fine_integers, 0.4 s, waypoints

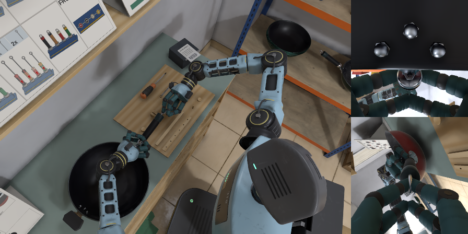R 415 -261 166, 25 92 -31, -57 -12 -81, 0, tips 19 -1 130, 19 3 129, -19 3 130, -19 -7 130. L 465 -136 114, -24 -90 -37, 97 -26 0, 19, tips 19 18 108, 19 -18 107, -19 -4 107, -19 4 106. Base. Camera 275 225 1090, 9 -46 -88, -93 -36 9
41493,-26139,16592,-17343,7448,1878,0,1882,-98,12954,1857,300,12901,-1857,250,12979,-1857,-743,13006,46488,-13649,11393,17123,13104,-11591,1945,1857,1775,10756,1857,-1790,10744,-1857,-444,10653,-1857,436,10602,0,0,0

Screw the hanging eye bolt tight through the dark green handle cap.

43114,-26398,17410,-11841,15870,8922,0,1880,1594,11858,1857,-2099,11200,-1857,-2437,11083,-1857,2037,11212,46499,-13554,11402,17140,13118,-11580,508,1857,69,9464,1857,702,8052,-1857,1626,8341,-1857,-1561,8306,0,0,1
